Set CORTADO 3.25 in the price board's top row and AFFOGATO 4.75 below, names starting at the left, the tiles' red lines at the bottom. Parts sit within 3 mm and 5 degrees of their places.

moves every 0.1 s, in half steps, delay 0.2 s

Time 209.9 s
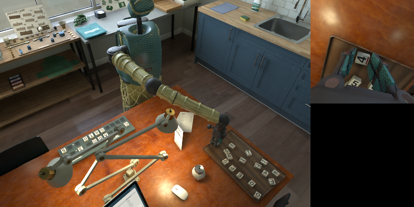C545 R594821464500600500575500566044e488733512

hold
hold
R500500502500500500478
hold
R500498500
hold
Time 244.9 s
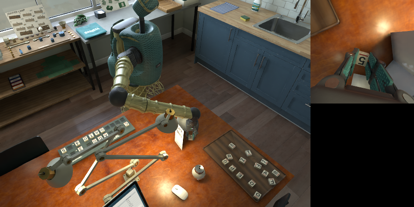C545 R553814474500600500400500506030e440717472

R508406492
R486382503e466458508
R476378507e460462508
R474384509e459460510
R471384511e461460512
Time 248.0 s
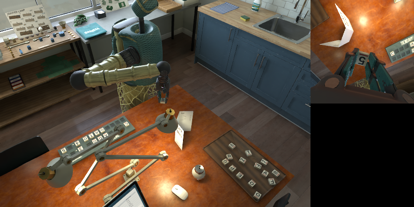C545 R495742493500600500402500520029e376698491

B500500428
R500500502 B500500425
B500500424
B500500425
B500500428
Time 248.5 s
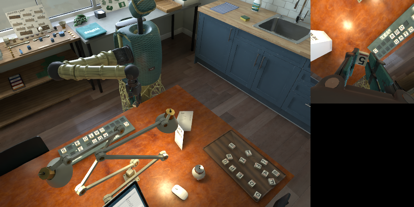C545 R449743488500600500412500547029e334699519

B500500433
B500500440
B500500448
R504498500 B500500458
B500500468
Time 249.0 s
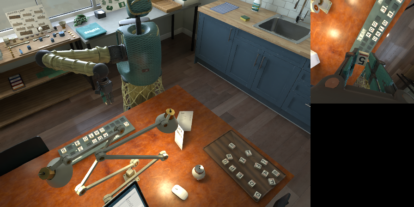C545 R408742495500600500426500567029e305699553

R504500498 B500500479
R504500498
R506500498
hold
hold
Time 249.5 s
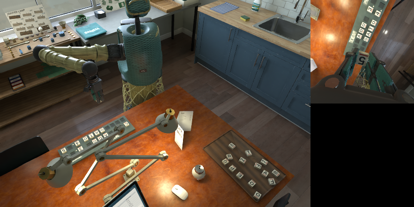C545 R399742498500600500431500572029e299698563

hold
hold
hold
hold
hold
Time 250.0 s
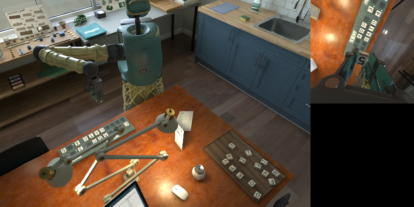C545 R399742498500600500430500572029e299698563

R490510491500510500500
R481522481500524500500
R469536470500534500500
R458546460500542500500
R445558449500546500500
R435568439498546502500
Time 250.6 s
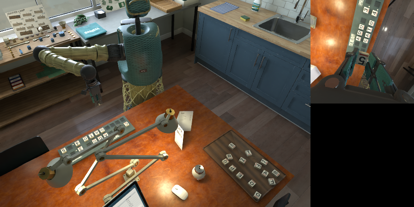C545 R394748493500600500446500584029e297701564

R431572434498546502500e488538499
R431572434498546502500
R431572434498544502500
R429568434498544502500
R429568434496546502500
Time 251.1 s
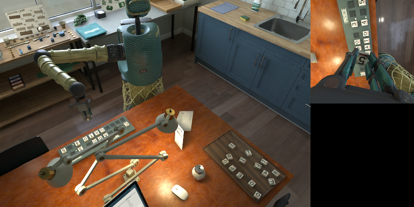C545 R375768475500600501488499599029e295710563

R429568432496546502500
R431570434498546502500e507520480
R431568434498546502500e509522476
R431570434498546502500
R433570436496546502500
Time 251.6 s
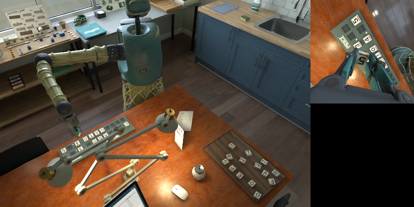C545 R356787457500600501532499595029e297714558

R445566445496546502500
R456558456498544502500
R470548468498540502500
R479538479498536500500e507518486
R489526489498526500500
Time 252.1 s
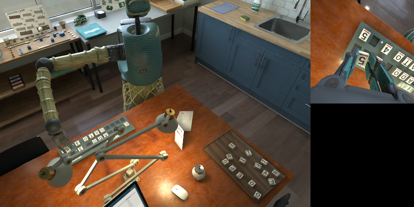C545 R340806442500600501569499573029e302718550

R496520496498516500500
R500510498
R502504500
R502502500500500502500
hold
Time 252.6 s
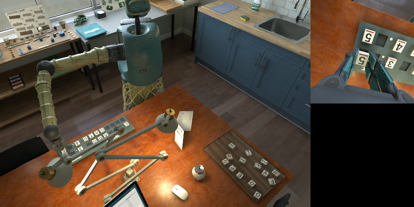C545 R337812439500600500580500559029e302720549

hold
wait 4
R502498502
hold
hold
hold
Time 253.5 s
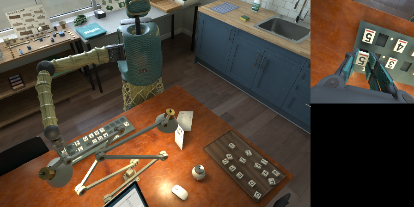C545 R337812439500600500580500559029e302720548

R500506502
R498516502
R498520502
R500516502
R502512500
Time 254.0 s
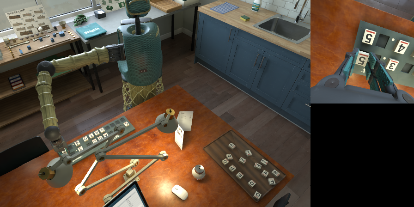C545 R337816440500600500580500559029e303721548

R502508500
R502508500
R502508502
R500508502
hold
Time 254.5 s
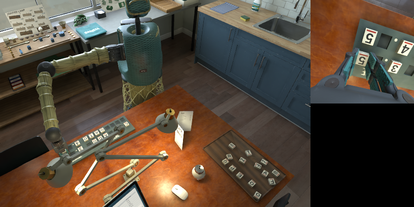C545 R337818440500600500580500559029e303721547

hold
R500498502500500500500
hold
R500500502500500500514
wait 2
R502498500
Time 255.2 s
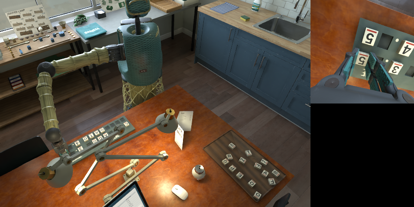C545 R337819440500600500580500560034e303722548

R502496500
R502486500
R502476502
R510464509500496500500
R521452519500492500500e487490519
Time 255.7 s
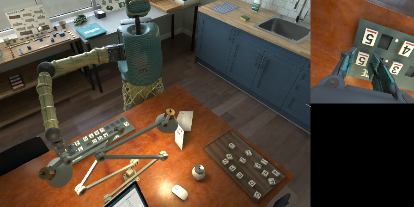C545 R337817440500600500580500560044e302721548

R535442530500486500500e483488527
R544434540500484500500e482482529
R555424551502482500500e482480531
R563418557502482500500e484480529
R565416559502482500500e484480531
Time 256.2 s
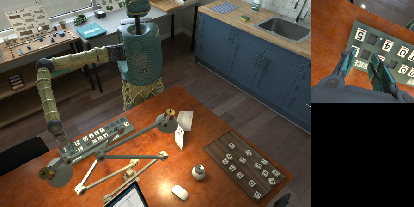C545 R345802447500600499573501568044e298717556

R565414559502482500500e489480525
R565414559502482500500
R567416560502480498500
R567416562502480498500
R567418562502482500500
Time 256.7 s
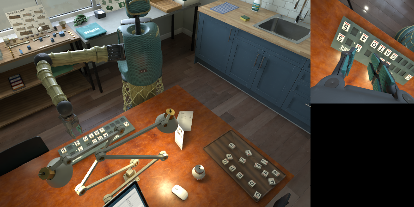C545 R363779464499600499560501580044e295711563

R569420562504482500500e506476502
R571422564504482500500
R575428566502482498500
R577434568502482498500
R569446564502482500500
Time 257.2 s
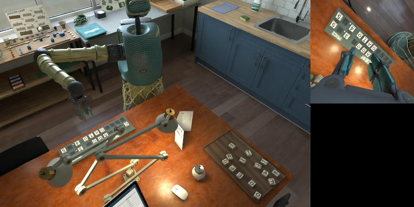C545 R381757481499600499545501589044e296703565

R559456553502482500500e512478493
R544466540502482498500e510486493
R531474528502486498500
R521480517502490498500
R513488511502492500500
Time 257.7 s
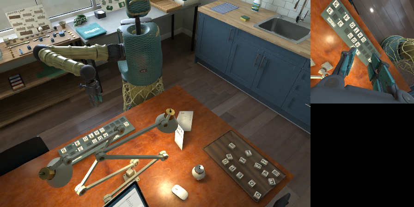C545 R396745496500600499529501596044e299697564

R508494506
R504496504
hold
R502498500
hold
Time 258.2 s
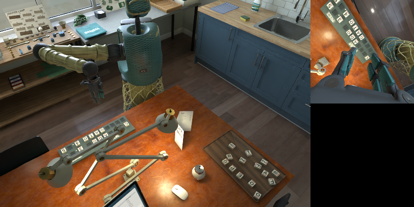C545 R399742498500600500525500597044e299695564

hold
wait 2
B500500502
B500500508
B500500516
B500500525
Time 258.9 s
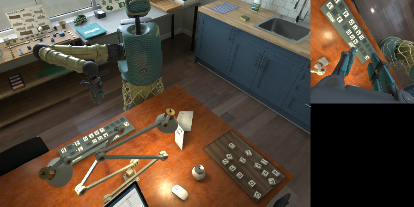C545 R399742498500600500524500597044e300695562

R504500500 B500500533
B500500541
R504500500 B500500548
B500500555
R504498500 B500500561
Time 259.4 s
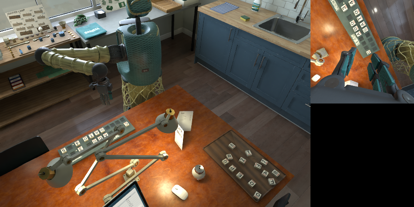C545 R419742492500600500512500599044e315695542

B500500566
B500500571
B500500575
B500500578
R502500502 B500500579
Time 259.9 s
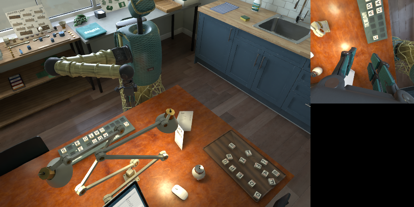C545 R461742488500600500487500599044e349695509

B500500580
B500500580
B500500579
B500500578
B500500575
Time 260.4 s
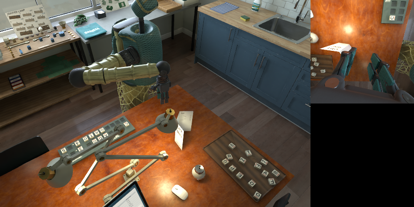C545 R512742498500600500457500591044e398695483

B500500571
B500500566
B500500561
B500500555
B500500548
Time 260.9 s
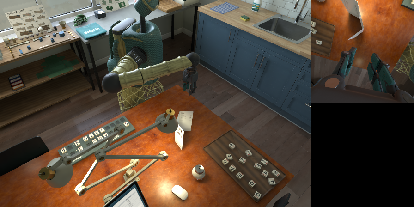C545 R552742519500600500434500575044e445695474

R498498500 B500500541
B500500533
B500500525
R498500500 B500500516
B500500508
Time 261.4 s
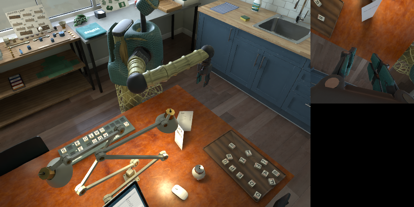C545 R573742536500600500423500564044e472695475

hold
R498498500
hold
hold
R509506488
